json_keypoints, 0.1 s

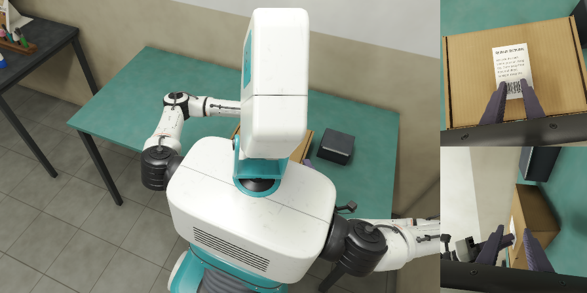R 417 -93 120, 83 52 -18, -19 -3 -98, 40. L 503 69 99, 38 0 -93, 0 -100 0, 29. Base. Camera -290 -77 1018, 58 26 -77, 42 -91 1
{"right": {"points": [317.1, -155.9, 141.7, 422.9, -92.2, 149.4, 411.2, -94.2, 90.3]}, "left": {"points": [457.8, 68.8, 209.9, 503.0, 44.1, 98.8, 503.2, 92.9, 98.8]}, "base": [0.0, 0.0, 0.000]}

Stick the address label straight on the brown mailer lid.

{"right": {"points": [316.9, -157.9, 142.6, 422.7, -94.3, 150.3, 411.0, -96.3, 91.1]}, "left": {"points": [458.1, 68.9, 212.6, 503.0, 44.2, 101.4, 503.2, 92.9, 101.4]}, "base": [0.2, 0.0, 0.000]}
